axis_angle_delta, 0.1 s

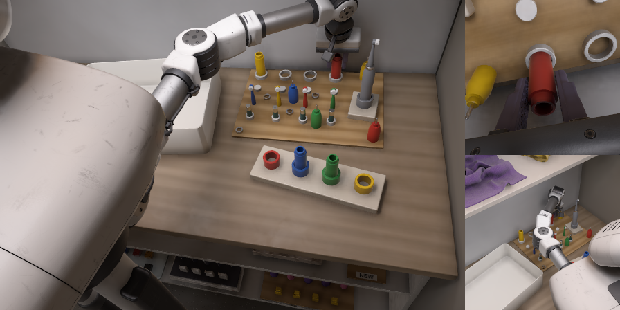R 924 -205 65, 22 3 -97, -19 98 -1, 30. Base. Camera 52 -391 800, 51 36 -78, 40 -90 -16

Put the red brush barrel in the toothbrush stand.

gripper: 0.0
base: 0.0 0.0 0.0
